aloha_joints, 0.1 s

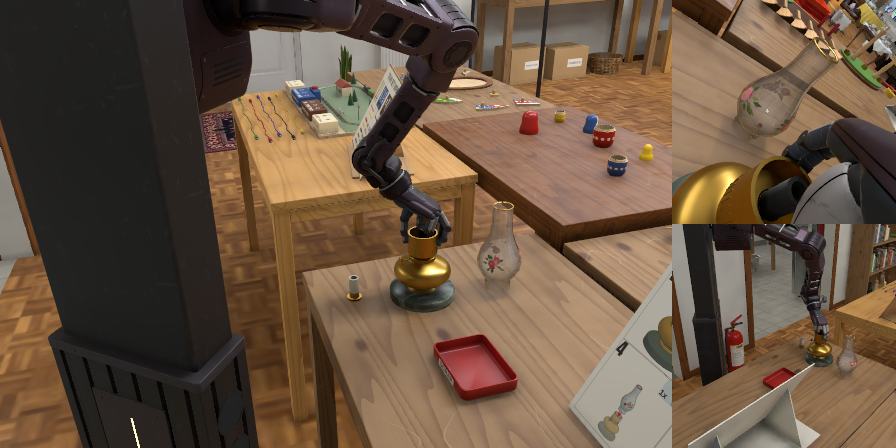R joints 74 27 -141 92 -130 71 -12, 407 -242 131, -1 0 -100, 28 -96 0, 51, tips 12 6 105, 20 71 105, 5 70 105, -8 35 47, -19 35 43. Torso joints 858. Base. Camera -606 -554 684, 80 40 -44, 42 -90 -5
[1.294, 0.480, -2.463, 1.610, -2.276, 1.239, -0.215, 0.64, 0.012, 0.006, 0.105, 0.020, 0.071, 0.105, 0.005, 0.070, 0.105, -0.008, 0.035, 0.047, -0.019, 0.035, 0.043, 0.858, 0.000, 0.000, 0.000]

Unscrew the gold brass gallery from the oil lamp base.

[1.285, 0.515, -2.449, 1.659, -2.390, 1.252, -0.260, 0.45, 0.013, 0.019, 0.104, 0.019, 0.063, 0.105, 0.005, 0.063, 0.103, -0.008, 0.035, 0.047, -0.018, 0.035, 0.042, 0.858, 0.000, 0.000, 0.000]
